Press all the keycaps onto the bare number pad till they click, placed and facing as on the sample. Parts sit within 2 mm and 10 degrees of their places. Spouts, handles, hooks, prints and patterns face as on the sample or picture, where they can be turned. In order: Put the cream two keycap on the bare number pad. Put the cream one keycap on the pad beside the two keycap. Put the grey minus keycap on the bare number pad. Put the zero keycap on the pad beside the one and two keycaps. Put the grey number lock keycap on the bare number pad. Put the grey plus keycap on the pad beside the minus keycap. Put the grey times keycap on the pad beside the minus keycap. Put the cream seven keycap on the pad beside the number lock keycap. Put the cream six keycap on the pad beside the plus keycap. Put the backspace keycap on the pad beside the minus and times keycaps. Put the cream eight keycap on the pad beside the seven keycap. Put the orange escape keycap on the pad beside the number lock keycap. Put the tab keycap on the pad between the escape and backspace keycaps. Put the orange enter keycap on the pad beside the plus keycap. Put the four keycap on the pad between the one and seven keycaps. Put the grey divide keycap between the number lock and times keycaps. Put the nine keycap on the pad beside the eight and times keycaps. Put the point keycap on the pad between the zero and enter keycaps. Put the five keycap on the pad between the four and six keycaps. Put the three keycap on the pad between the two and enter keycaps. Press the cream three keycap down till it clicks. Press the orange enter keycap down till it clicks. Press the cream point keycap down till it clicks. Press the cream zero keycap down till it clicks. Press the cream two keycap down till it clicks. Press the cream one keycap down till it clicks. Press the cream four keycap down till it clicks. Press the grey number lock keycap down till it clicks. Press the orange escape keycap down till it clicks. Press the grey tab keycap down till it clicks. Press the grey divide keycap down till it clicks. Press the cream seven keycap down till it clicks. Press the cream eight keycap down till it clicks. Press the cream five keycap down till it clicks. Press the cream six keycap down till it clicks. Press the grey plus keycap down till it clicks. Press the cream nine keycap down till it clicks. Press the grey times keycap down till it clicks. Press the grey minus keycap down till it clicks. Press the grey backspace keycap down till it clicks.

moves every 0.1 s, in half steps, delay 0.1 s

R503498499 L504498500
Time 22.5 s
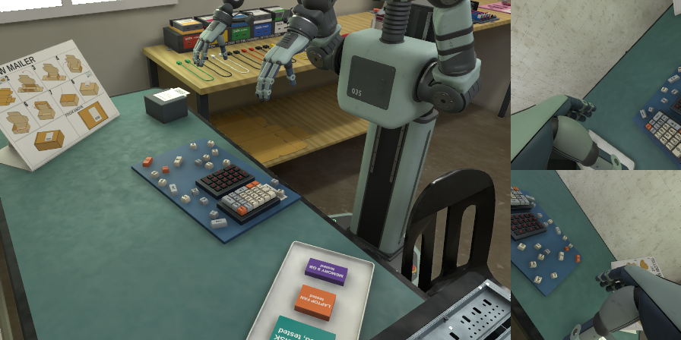C533 R471604574500600499426500433080t513490603i518589604m503590605r489590602e536530563 L514582463500600501575499566081t513510603i518411604m503411605r489410602e602532483

B503504500
B511514500
L502500495 B521527500
B527536500
B529538500
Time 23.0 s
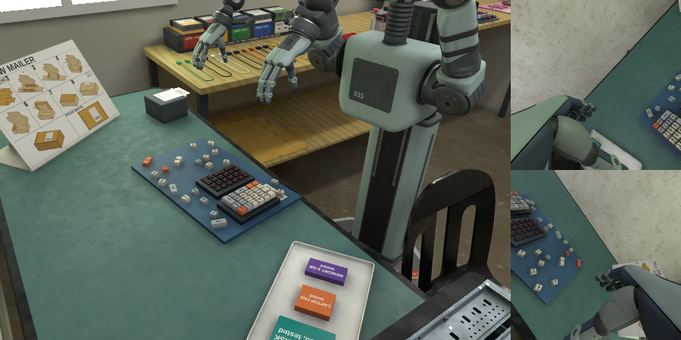C533 R471604561500600499426500433080t513490603i518589604m503590605r489590602e537530549 L515582450500600501575499566081t513510603i518411604m503411605r489410602e603532469

B526534500
R501500512 B519524500
B509511500
hold
hold
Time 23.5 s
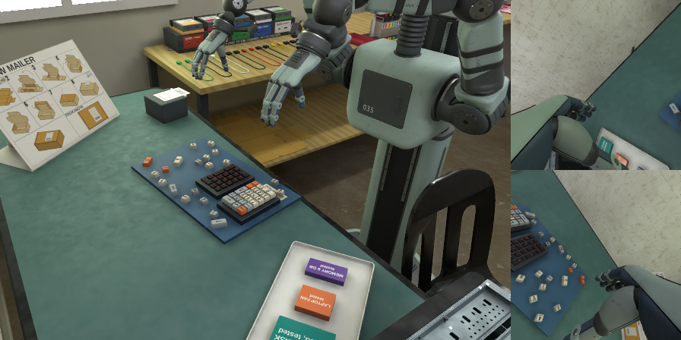C533 R473604547500600500426500433080t513490603i518589604m503590605r489590602e537530536 L516582436500600501575499566081t513510603i518411604m503411605r489410602e604532456

hold
hold
hold
hold
hold
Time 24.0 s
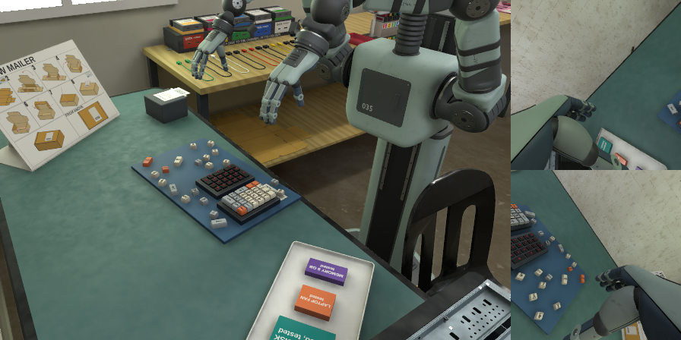C533 R472604547500600500426500433080t513490603i518589604m503590605r489590602e537530536 L516582436501600501575499566081t513510603i518411604m503411605r489410602e604532456

hold
hold
hold
Rm500497500
Ri498500500m500480498r500487501
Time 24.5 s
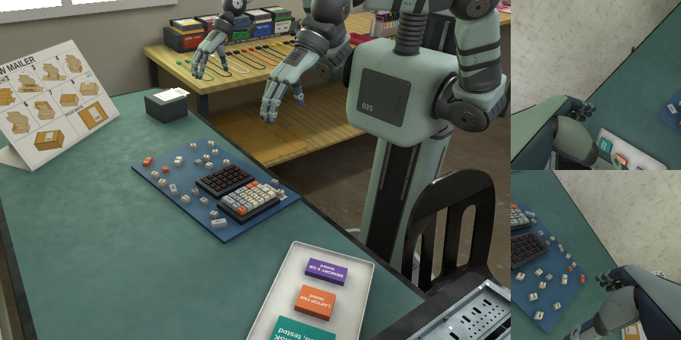C533 R472604547500600499426500433080t513490603i518589604m503589605r489590602e537530536 L516582436500600501575499566081t513510603i518411604m503411605r489410602e604532456

Ri496500500m501457483r500463494
Ri495500500m502453463r502447471
Rm501470463r502459456
Rm501489477r502482463
Rr501496482
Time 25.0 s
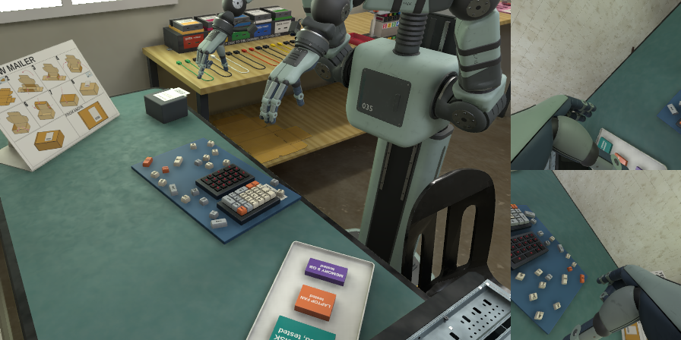C533 R472604547500600499426500433060t513490603i513587604m505538567r491534563e537530536 L516582436500600501575499566081t513510603i518411604m503411605r489410602e604532456

Rm500499495r500499494
Rt500501500i500499500r500500496
R500506500500502500500t500504501i500495501 L511500496
R495516498502506501500t500507501i500493501 L523502488
R487534494502510501500t500510501i500492500 L543504477
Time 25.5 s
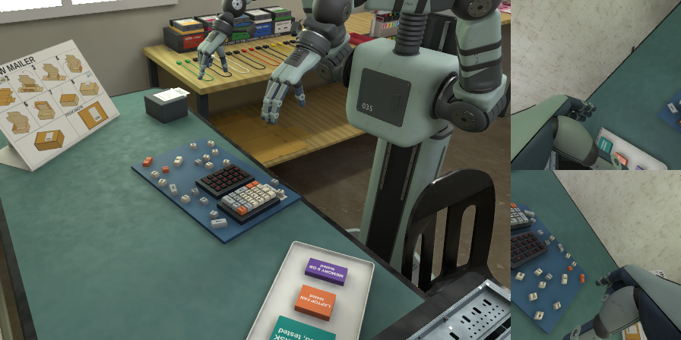C533 R471606547500600500424500435052t513493604i513580606m505537562r491534556e536531535 L518582435500600501575499566081t513510603i518411604m503411605r489410602e606531455

R480550491500514500500t500511501i500494499 L558508467
R476560490499516502500t500511500 L569510463
R474564491501518503500t500511500i500495499 L572510460
R473566492500518500500t500510500i500493500 L575510459
R474564491500518500500t500510500i500490500 L574510461e562510458
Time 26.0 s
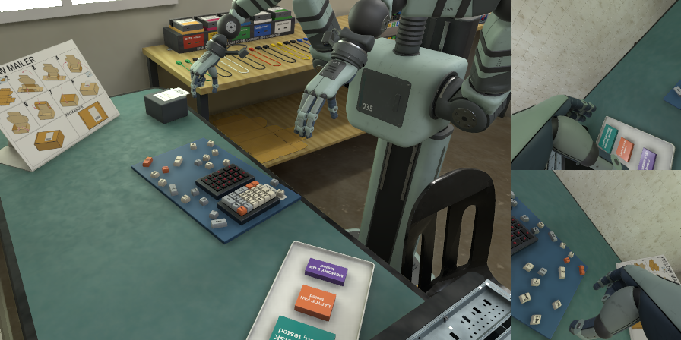C533 R464623545501600500415500447031t513509605i513570606m505537562r491534556e526538530 L536585425500600501575499566081t513510603i518411604m503411605r489410602e623530445

R474564491501518503500t500509500i500489500 L572510460e560522448
R474566491501518503500t500501500i500497500 L572512460e558532443
R474564491500518500500t500511498i501488498m500500498r500500498 L572512460e559534450
R473564492500518500500t499500500i500497500m501500500r501500500 L572510460e560536454
R473566492499518502500t499500500i500499500m500500501r500500501 L574508461e561538461
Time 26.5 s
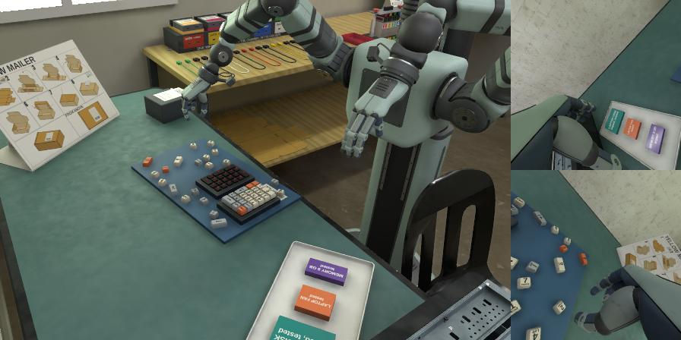C533 R456642542501600500407501463014t513520604i513557605m505537561r492534555e516549524 L556588414500600501575499566081t513510603i518411604m503411605r489410602e641539431

R476566494499516502500t500499500m500500501r500500501 L574510461e560536472
R485562495500512500500 L572510462
R490558498 L566510464
R496546500501502503500e481540487 L551506472
R500530500 L533504484
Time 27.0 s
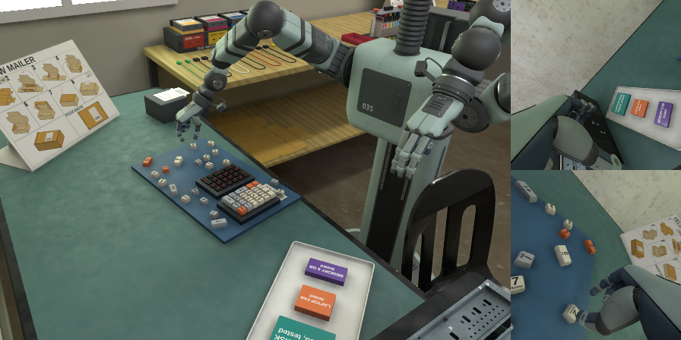C533 R452658541500600500404500472016t513519604i513560605m505537562r492534556e509562520 L573591404500600501575499566081t513510603i518411604m503411605r489410602e657548426

R502514501 L518502493
R501504503
L501498503
hold
Rt500499501
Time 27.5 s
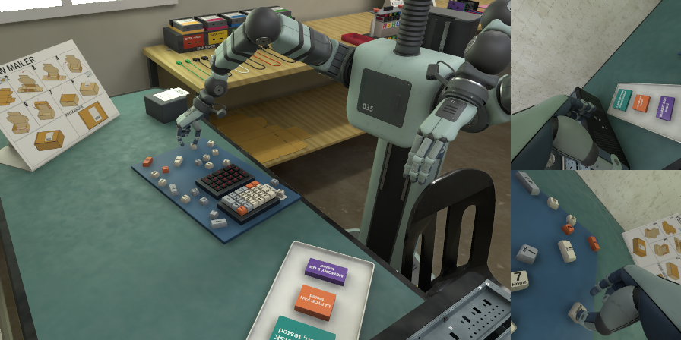C533 R452660541500600500404500472016t513520604i513560605m505537562r492534556e508563520 L576592402500600501575499566081t513510603i518411604m503411605r489410602e659549425

hold
Rt499499501 L501498503
L501496503
hold
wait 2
R502496501t499499500
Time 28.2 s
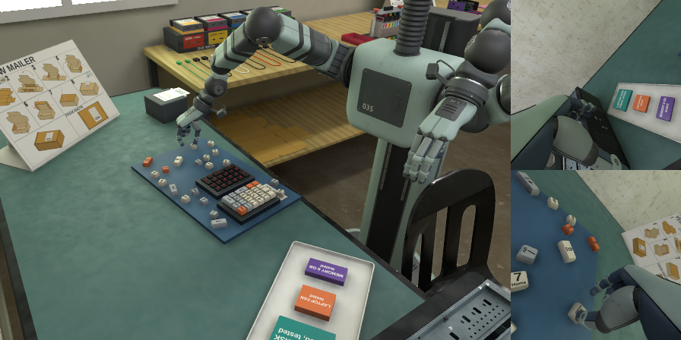C533 R452660541500600500404500472016t513519605i513560605m505537562r492534556e508563520 L576591402500600501575499566081t513510603i518411604m503411605r489410602e659549426

R504490502
R509488504498502499500
R515492505
R515498505500500500500t501500500
R512504503
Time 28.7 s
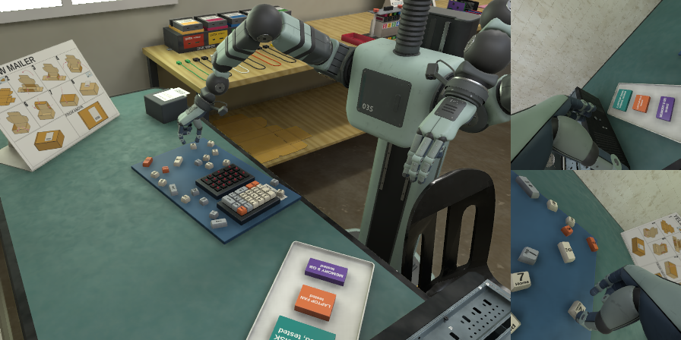C533 R454659541500600500404500472017t512519605i513560605m505537562r492534556e509561520 L576591403500600501575499566081t513510603i518411604m503411605r489410602e659549426

hold
R502502501
hold
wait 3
R503498503
hold
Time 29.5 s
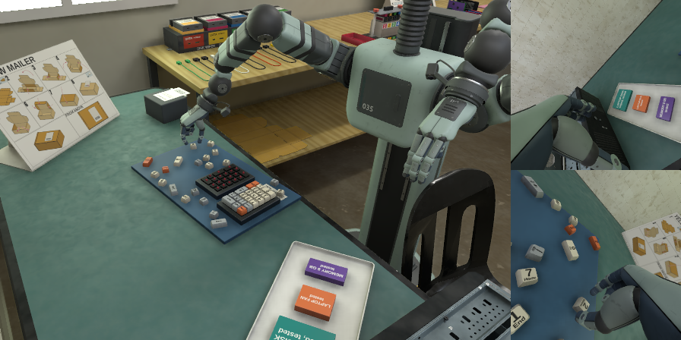C533 R455659541500600500404500472017t513519605i513560605m505537562r492534556e509561520 L576591402500600501575499566081t513510603i518411604m503411605r489410602e659549426

hold
hold
R501510503t500505500i500496500
R501522503t500507500i500495500
R501518503i500495500
R502508501t500506500i500495500
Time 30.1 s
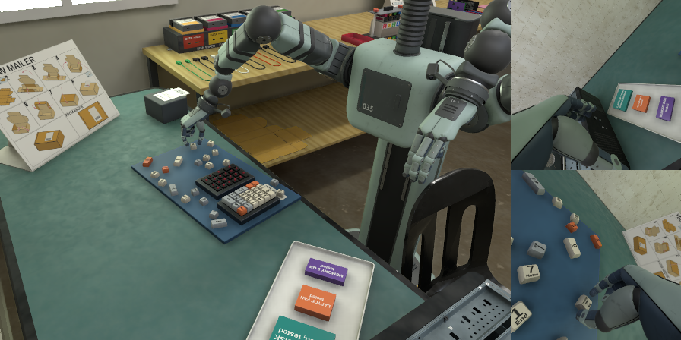C533 R455662542500600500404500472010t513523605i513556606m505537562r492534556e508563520 L576591402500600501575499566081t513510603i518411604m503411605r489410602e659549426

Rt500506500i500494500
Rt500502500i500498500
Rt500505498i500495498m500500499r500500499
R500498500m500500497r500500497
R503482499500498500500t500508498i501492498
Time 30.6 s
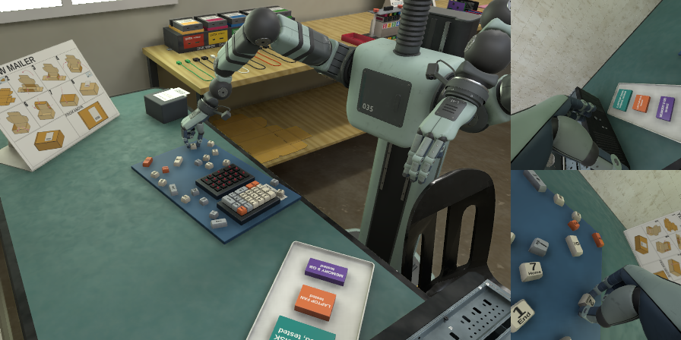C533 R455663542500600500404500472006t513526605i513554606m505537562r492534555e508564520 L576591402500600501575499566081t513510603i518411604m503411605r489410602e659549426

R506462496500492500500i501493499m500500497
R519448482500474500500m500500498r500500498
R531446464500452500500
R544466445500430500500
R553488434501414498500e494494515
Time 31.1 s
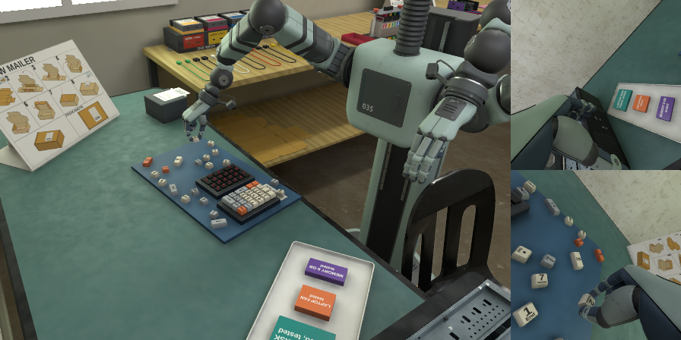C533 R460652535500600500415500447006t512527605i513554606m505537558r492534552e512554524 L576591403500600501575499566081t513510603i518411604m503411605r489410602e659549426

R555498430501408498500
R556502428501406498500e493498516
R556502426498406499500e495492522
R556498428498408499500e498494514
R556498428500408500500e499498502 L503498503
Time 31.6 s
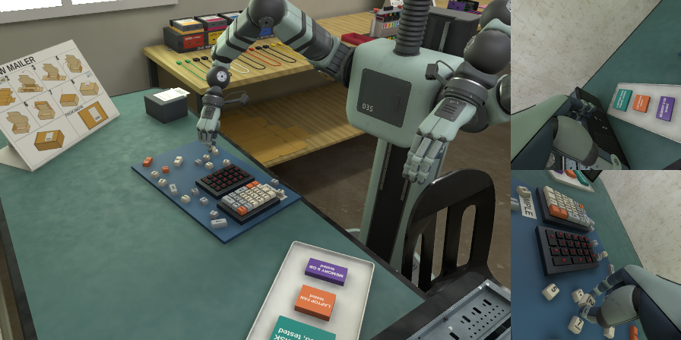C533 R477651513500600500495500400006t512527605i513554606m505537558r492534551e511553527 L576591403500600501575499566081t513510603i518411604m503411605r489410602e659549425

R555500430500410500500e500508485
R551500433501414498500e499512482
R545502441501424498500e502518477
R533504460500448500500
R520504478500472500500
